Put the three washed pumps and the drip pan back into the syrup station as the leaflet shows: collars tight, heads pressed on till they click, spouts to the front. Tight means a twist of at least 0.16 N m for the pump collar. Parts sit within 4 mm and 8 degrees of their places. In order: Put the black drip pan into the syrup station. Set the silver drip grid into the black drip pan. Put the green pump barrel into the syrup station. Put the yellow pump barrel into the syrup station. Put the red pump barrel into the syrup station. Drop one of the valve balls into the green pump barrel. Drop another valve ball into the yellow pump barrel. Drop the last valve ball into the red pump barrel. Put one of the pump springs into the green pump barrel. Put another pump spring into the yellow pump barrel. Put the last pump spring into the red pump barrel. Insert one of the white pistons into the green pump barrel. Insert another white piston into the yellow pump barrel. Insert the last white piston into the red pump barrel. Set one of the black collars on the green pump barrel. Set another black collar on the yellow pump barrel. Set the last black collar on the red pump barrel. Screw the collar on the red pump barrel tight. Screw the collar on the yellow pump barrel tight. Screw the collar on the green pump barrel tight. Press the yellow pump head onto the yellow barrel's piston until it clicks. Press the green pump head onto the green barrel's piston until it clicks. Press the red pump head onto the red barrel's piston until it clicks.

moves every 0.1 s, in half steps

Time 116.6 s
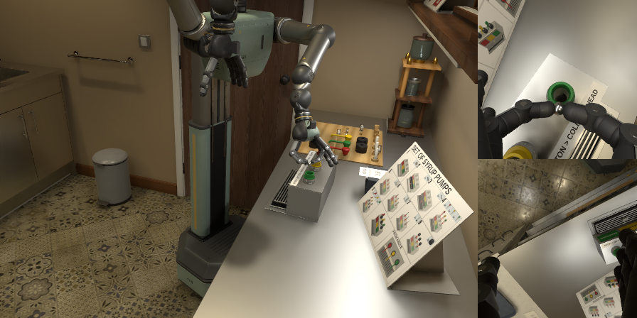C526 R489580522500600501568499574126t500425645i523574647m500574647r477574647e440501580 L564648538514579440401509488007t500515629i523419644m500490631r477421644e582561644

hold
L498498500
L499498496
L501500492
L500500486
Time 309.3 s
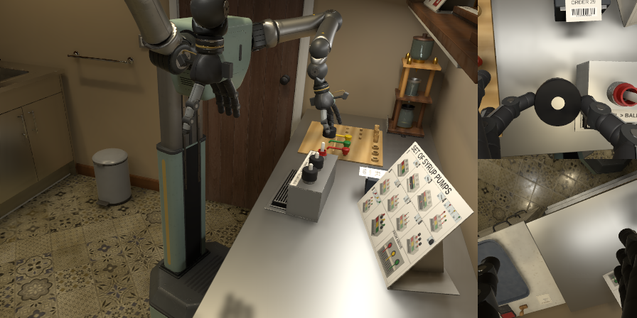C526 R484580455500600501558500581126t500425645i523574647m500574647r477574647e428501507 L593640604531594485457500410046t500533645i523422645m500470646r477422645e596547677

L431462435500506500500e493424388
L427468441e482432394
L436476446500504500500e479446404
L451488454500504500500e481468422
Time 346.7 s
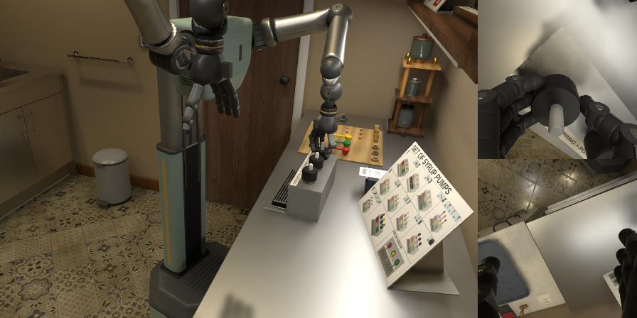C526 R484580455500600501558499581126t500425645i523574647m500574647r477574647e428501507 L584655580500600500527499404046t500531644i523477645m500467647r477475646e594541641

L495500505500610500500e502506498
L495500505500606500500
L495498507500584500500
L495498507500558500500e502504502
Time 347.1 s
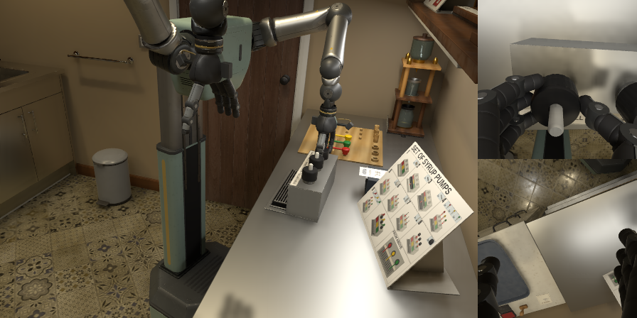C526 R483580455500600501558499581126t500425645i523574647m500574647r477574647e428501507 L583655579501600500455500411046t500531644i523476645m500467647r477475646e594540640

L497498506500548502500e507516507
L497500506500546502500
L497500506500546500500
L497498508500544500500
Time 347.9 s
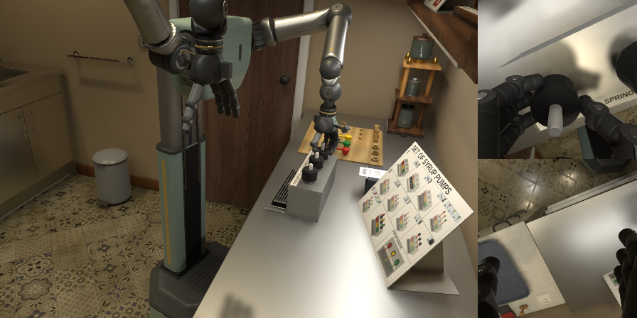C526 R483580455500600501558499581126t500425645i523574647m500574647r477574647e428501507 L583655579501600500423501437046t500531644i523477645m500467647r477474646e594541640

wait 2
Lt500487497m500512498
L499496504t500495499i500501500m500505499r500502500
Lt500501500i500499500m500499500r500499500
L499494504
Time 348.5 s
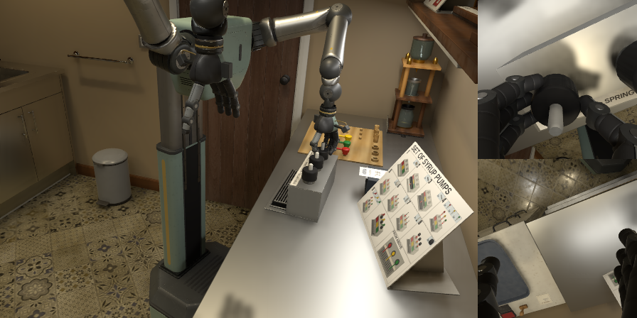C526 R484580455500600501558499581126t500425645i523574647m500574647r477574647e428501507 L583655579501600500423501437049t500532645i523476645m500466647r477474646e594541640

Li500499500m500499500r500499500
Lt500500499i500499500m500499500r500499500
L500496502t500502500i500497500m500498500r500497500
Lt500506500i500491500m500495500r500492500
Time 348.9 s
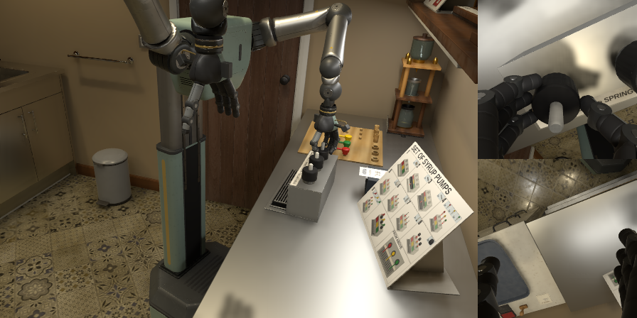C526 R483580455500600501558499581126t500425645i523574647m500574647r477574647e428501507 L583654579501600500423501436052t500534644i523474645m500464647r477472646e594540640

Lt500510500i500486501m500492500r500489500
Lt500507500m500494500r500490500
Lm500498500
hold
L498500502m500502499
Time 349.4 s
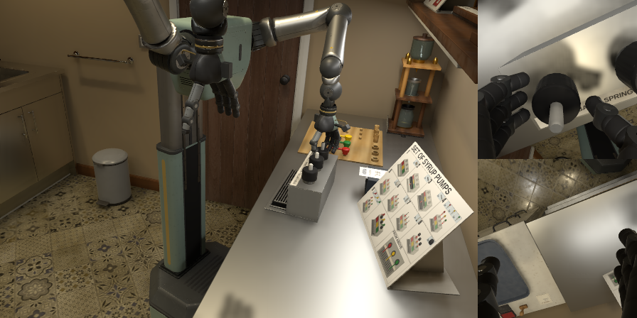C526 R483580455500600501558499581126t500425645i523574647m500574647r477574647e428501507 L583654579501600500423501436064t500541645i523461646m500459647r477461646e594540640

Lm500502500r500499501
hold
hold
L498478502
L498456502
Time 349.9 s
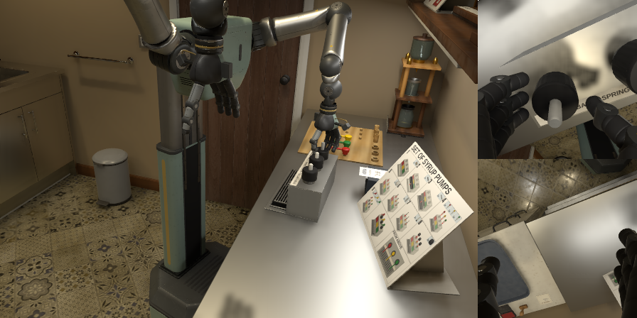C526 R484580455500600501558499581126t500425645i523574647m500574647r477574647e428501507 L583651579501600500423500436063t500541645i523461646m500460647r477460647e594539640

L498442502500492500500
L498442502500484500500
L498450498500474500500
L495460493500466500500
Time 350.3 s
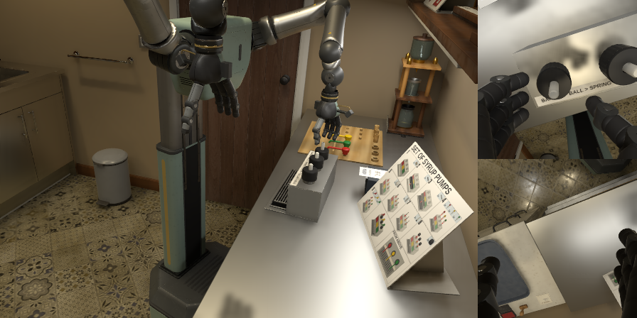C526 R483580455500600501558499581126t500425645i523574647m500574647r477574647e428501507 L582640578501600500433500425063t500541645i523461646m500460647r477460647e592534644

L494468485500462500500
L489474477500462500500
L486480472500464500500e490494471
L484486470500464500500e490496467
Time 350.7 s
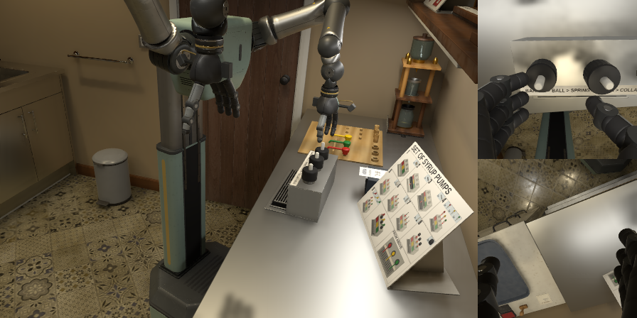C526 R483580455500600501558499581126t500425645i523574647m500574647r477574647e428501507 L580635572501600500457500410063t500541645i523461646m500460647r477460647e591532640

L484490470500464500500
L484496470500462500500
L486500470500462500500
L486504468500464500500
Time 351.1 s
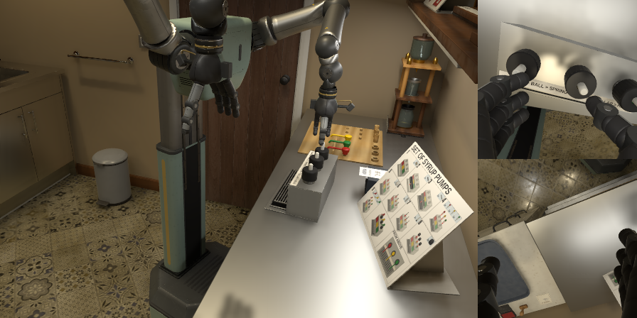C526 R483580455500600501558499581126t500425645i523574647m500574647r477574647e428501507 L577634565500600500485501401063t500541645i523461646m500460647r477460647e589533633

L484508470498464500500
L486512472498464500500
L489520475500464500500
L489524481500464500500
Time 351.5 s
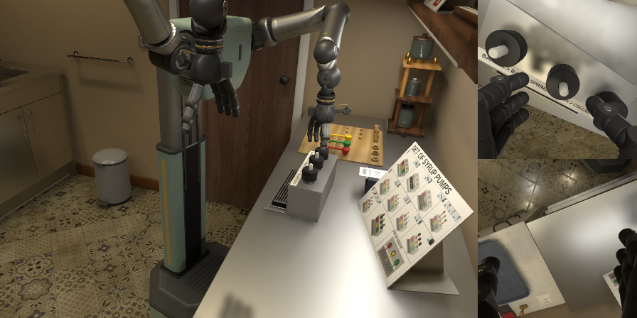C526 R483580455500600501558499581126t500425645i523574647m500574647r477574647e428501507 L574638558500600500512500401063t500541645i523461646m500460647r477460647e588537626

L492528489498466500500
L495528495498470500500
L498526498500478500500
L498520502500480500500
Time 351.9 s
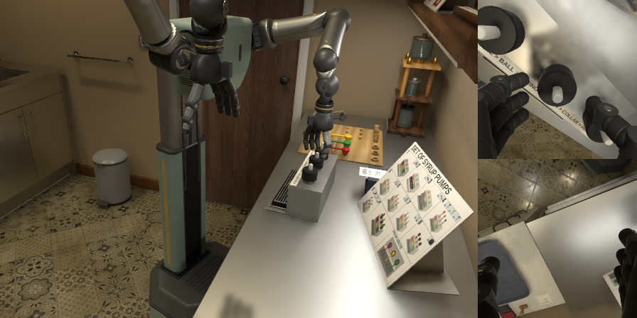C526 R483580455500600501558499581126t500425645i523574647m500574647r477574647e428501507 L573644557500600500532500405063t500541645i523461646m500460647r477460647e589543623

L499512504500452500500e504514497
L499504504500418500500
L501498504500402500500e504516499
L501498504500398500500e500502500
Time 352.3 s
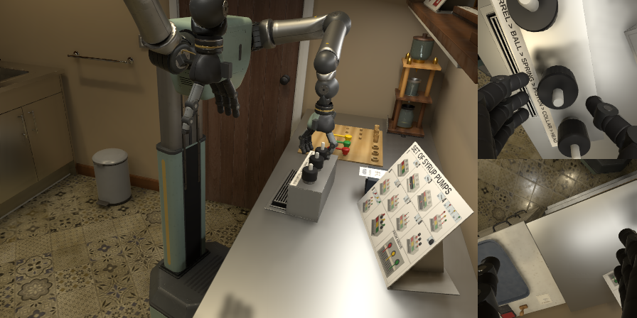C526 R483580455500600501558499581126t500425645i523574647m500574647r477574647e428501507 L573645557500600500581500441063t500541645i523461646m500460647r477460647e590546623

L500498502500396500500
L498498502500398500500e497498496
L499498504500398500500
L498498502500398500500e499504496
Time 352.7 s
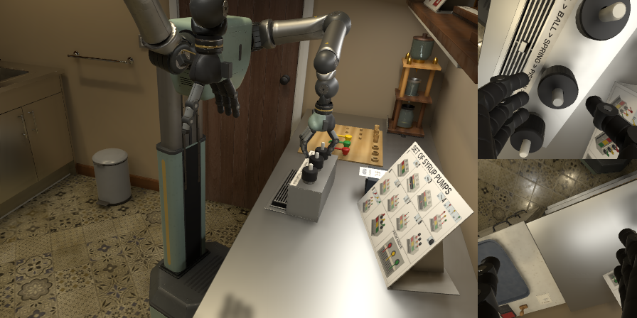C526 R483580455500600501558499581126t500425645i523574647m500574647r477574647e428501507 L573645557500600500599500514063t500541645i523461646m500460647r477460647e590546624

L501500504502398500500e495494493
L501498504502398500500
L498498502500398500500e497500496
L498498502500398500500e497498496
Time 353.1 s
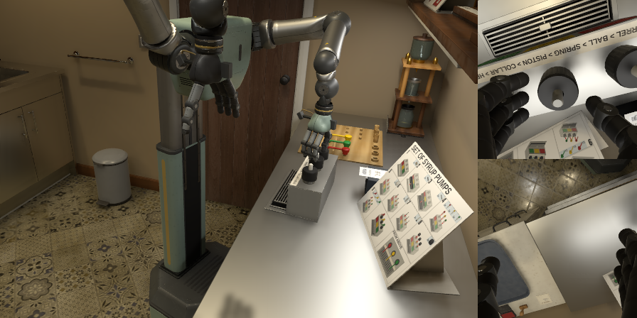C526 R483580455500600501558499581126t500425645i523574647m500574647r477574647e428501507 L573645556500600500561500579063t500541645i523461646m500460647r477460647e590546623

L501498504500398500500e500504498
L501500504500398500500e500500498
L499498504500398500500
L498498502500406500500e497496496
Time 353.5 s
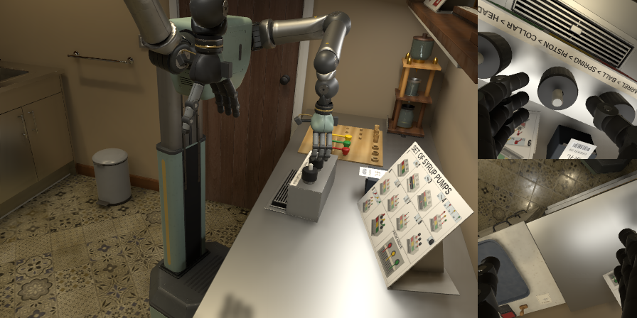C526 R483580455500600501558499581126t500425645i523574647m500574647r477574647e428501507 L573645557500600500490500599063t500541645i523461646m500460647r477460647e590546623

L501500504500440500500
L500496502500478500500
L499498504500496500500
hold
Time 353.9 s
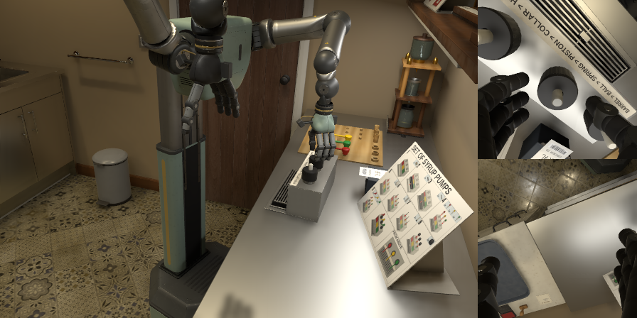C526 R483580455500600501558499581126t500425645i523574647m500574647r477574647e428501507 L573645557500600500472500596063t500541645i523461646m500460647r477460647e590546623

L499500504
L496508503
L497516504
L499524504e499510492
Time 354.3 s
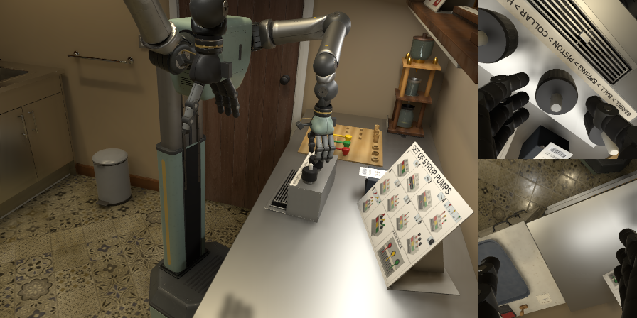C526 R483580455500600501558499581126t500425645i523574647m500574647r477574647e428501507 L573648557500600500472500596063t500541645i523461646m500460647r477460647e590547623

L499526504
L498522502
L500518502
L501510504
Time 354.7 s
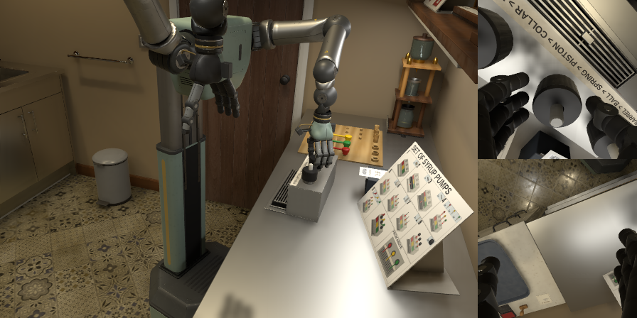C526 R483580455500600501558499581126t500425645i523574647m500574647r477574647e428501507 L573653557500600500472500596063t500541645i523461646m500460647r477460647e590549622

L499502504
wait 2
Lt500498501i500502501m500502500r500502500
L501498504500502500500t500495501i500505501m500505500r500505500
L501498504500506500500t500491500i500509500m500509500r500509500
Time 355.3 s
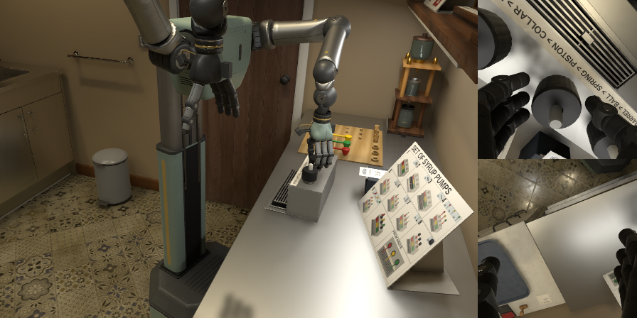C526 R483580455500600501558499581126t500425645i523574647m500574647r477574647e428501507 L573653557500600500473500596060t500540645i523463647m500462647r477462647e590549622

L500498502498512500500t500489500i500511500m500511500r500511500
L498500502498528500500t500498500i500501500m500501500r500501500
L499500504500548500500t500496499i500501499m500502499r500501499
L499500504500572500500t500491498i500502499m500505499r500502499e491480491
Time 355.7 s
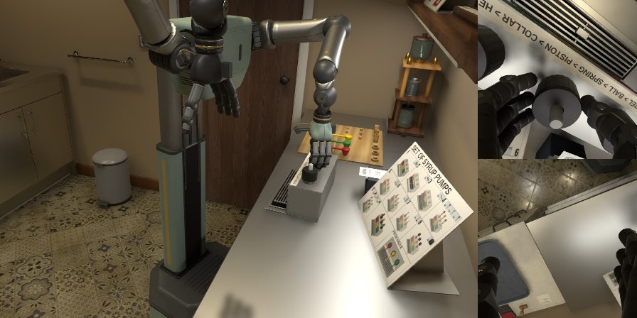C526 R483580455500600501558499581126t500425645i523574647m500574647r477574647e428501507 L573653557500600500494500600050t500534645i523469647m500466647r477468647e589548622

L500498502500594500500t500488497i500505499m500507499r500505499
L500498502500604500500
L500498500498606500500t500487497i500506499m500510498r500506499e486474488
L498498500498604500500m500511498
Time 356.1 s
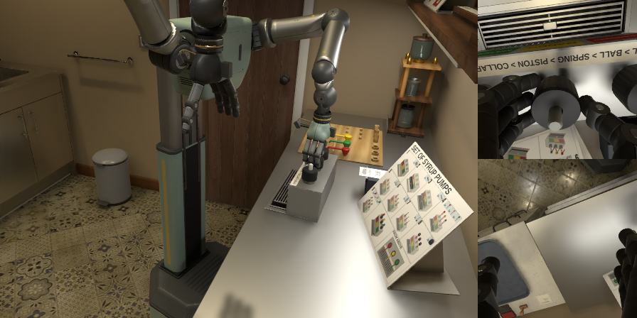C526 R483579455500600501558499581126t500425645i523574647m500574647r477574647e428501507 L573653557500600500563500578047t500532644i523474646m500467647r477473646e587543620

L498498500498606500500
L498498498498606500500t500487497i500502500e480470485
L496498499498606500500m500511498e486482488
L494498499500604500500
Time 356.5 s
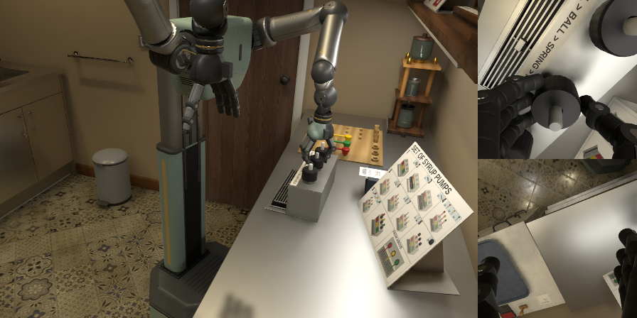C526 R484580455500600501558499581126t500425645i523574647m500574647r477574647e428501507 L574653557500600500599500510046t500532645i523477645m500467647r477474646e584537618

L494498499500606500500e497502494
L494498501498608500500e500504498
L492498501498606502500e504508501
L492498501500606502500e497502494
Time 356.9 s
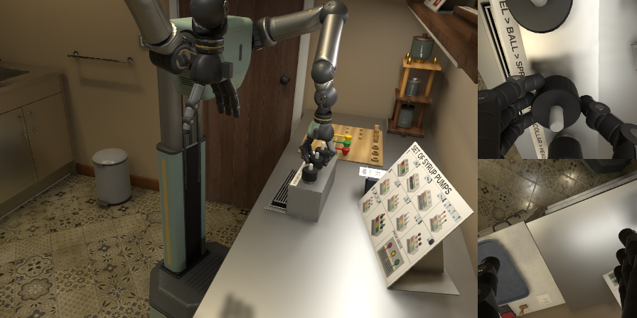C526 R484580455500600501558499581126t500425645i523574647m500574647r477574647e428501507 L574653557500600500577500436046t500532645i523477645m500468647r477474646e584537618

L492498501500606500500e499504496
L490498503498608500500e497500496
L490498503498608502500e500504498
L491498505500608502500e499504496
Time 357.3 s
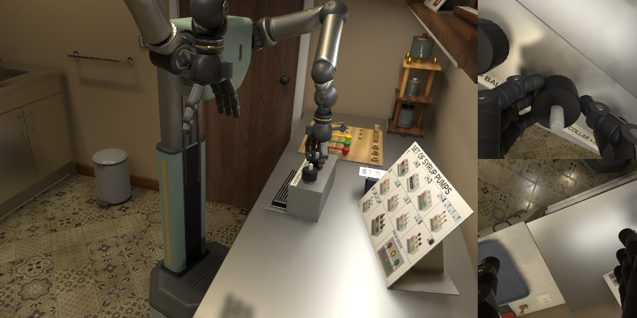C526 R484580454500600501558499581126t500425645i523574647m500574647r477574647e428501507 L574653556501600500508500400047t500532645i523477645m500467647r477474646e584537617

L493498505500606502500e502506498
L493498507500604500500e497502494
L493498507500606500500e500502498
L493498507500604502500e502508498
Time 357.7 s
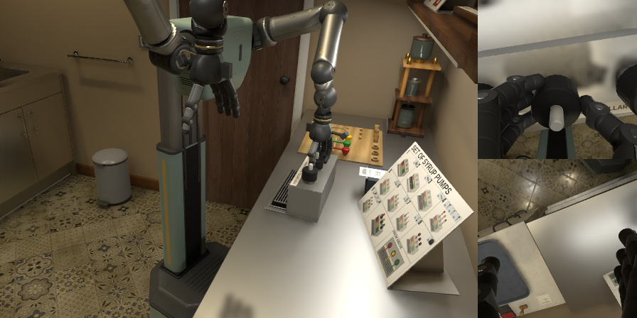C526 R483580454500600501558499581126t500425645i523574647m500574647r477574647e428501507 L574653556501600500435500424047t500532645i523477645m500467647r477474646e583537617

L495498509500606502500e502506500
L495498509500606500500e491490493
L497498508500600500500e484480488
L497498508500562502500
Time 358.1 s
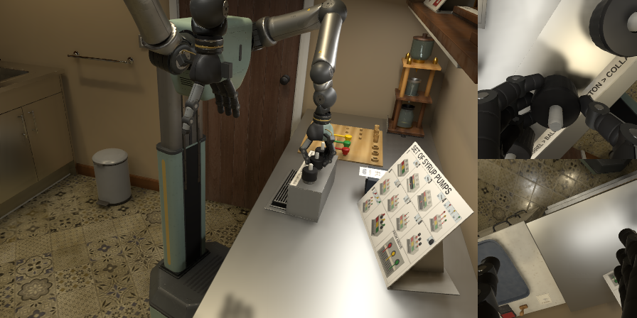C526 R483580454500600501558499581126t500425645i523574647m500574647r477574647e428501507 L573653556501600500400501491047t500531645i523477646m500467647r477474646e582535616

hold
L499498508500502500500
L499498508500500500500
hold
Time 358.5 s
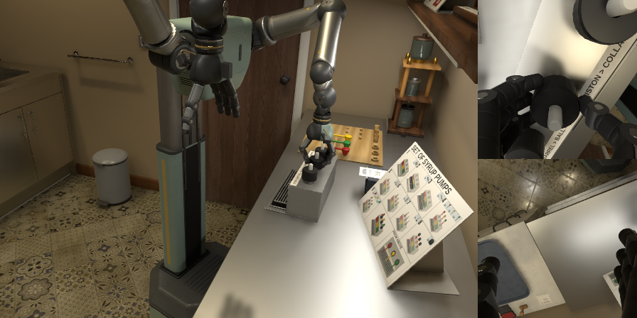C526 R483580454500600501558499581126t500425645i523574647m500574647r477574647e428501507 L573653556500600499400500502047t500531645i523477646m500466647r477473646e581534616

Lt500491498m500510498
Lt500497500m500503500r500501500
L501498506500496500500t500501500i500499500m500499500r500499500
L501498506500494500500
L499498506500494500500t500501500i500498500m500499500r500499500
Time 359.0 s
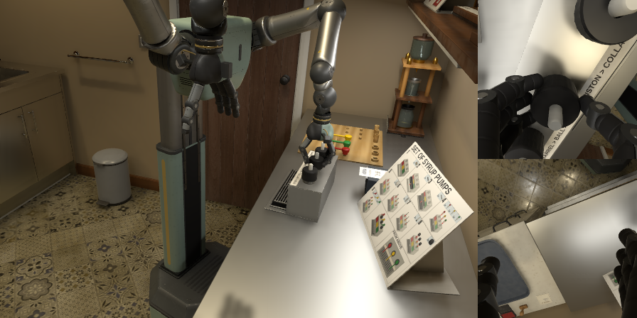C526 R483580455500600501558499581126t500425645i523574647m500574647r477574647e428501507 L573653556500600499400500500050t500533645i523476646m500465647r477472646e582534616

L499500504500492500500i500498500m500499500r500499500
L501500504500488500500t500503500i500496500m500497500r500497500
L501498504500470500500t500507499i500490500m500493499r500492500
L498498502500450500500t500510500i500485501m500493500r500490501
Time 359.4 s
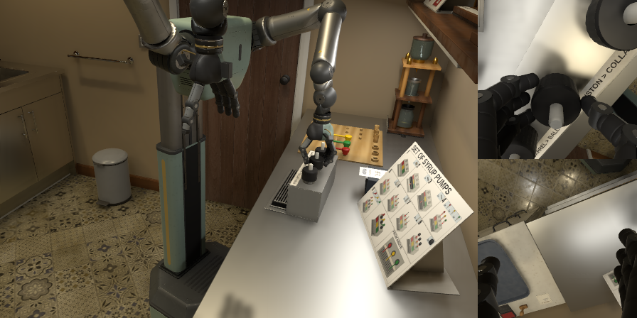C526 R483580455500600501558499581126t500425645i523574647m500574647r477574647e428501507 L573653557500600500401500483058t500536645i523469646m500460647r477468646e582535617

L498498502500426500500t500507500i500489501m500496500
L500498502500406500500t500503500m500499500r500495500
L500500502500396500500m500502500
L498500502500394500500
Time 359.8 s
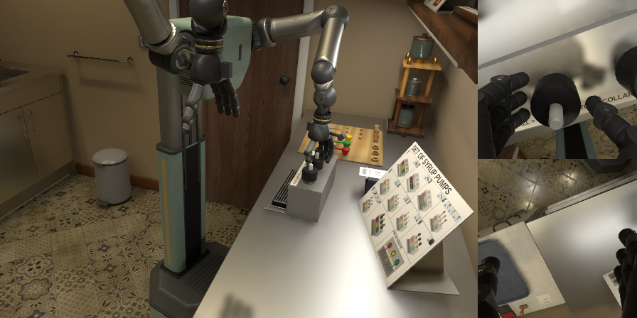C526 R483580455500600501558499581126t500425645i523574647m500574647r477574647e428501507 L573653556500600500436500423065t500541645i523461647m500459647r477461646e586541619

L499498504500396500500m500502500e511526505
L498498502500396500500
L498498502500394500500
L499500504500394500500
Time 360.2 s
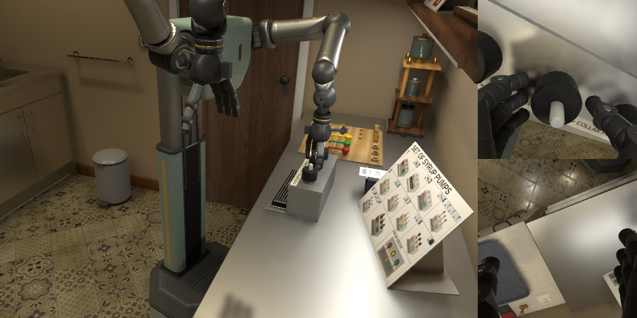C526 R483580455500600501558499581126t500425645i523574647m500574647r477574647e428501507 L573653556500600500510500400063t500541645i523461647m500460647r477461646e588547620

L500498502500396500500
L500498502500398500500e504522499
L498498502500394500500
L499498504500394500500e504516503
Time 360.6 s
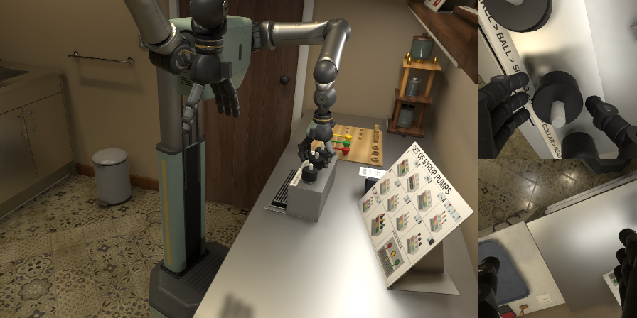C526 R483580455500600501558499581126t500425645i523574647m500574647r477574647e428501507 L573653556500600500577500437063t500541645i523461647m500460647r477461646e590552622

L499500504500394500500e500504498
L500498502500396500500
L498498502500396500500e497500494
L499500504500396500500e497498496
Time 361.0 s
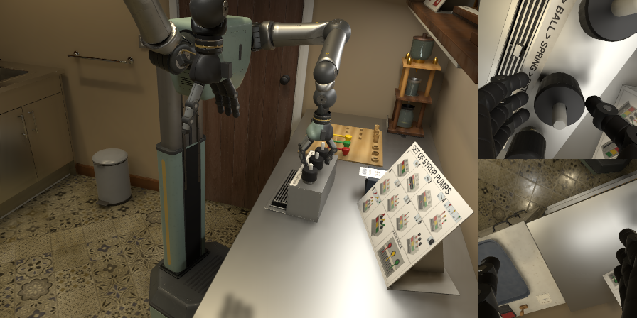C526 R483580455500600501558499581126t500425645i523574647m500574647r477574647e428501507 L573653556500600500599500511063t500541645i523461647m500460647r477461646e591553622

L498498502500396500500e497498496
L501498504500396502500e497500496
L500498502500394500500e500502498
L501498504500396500500e500502498
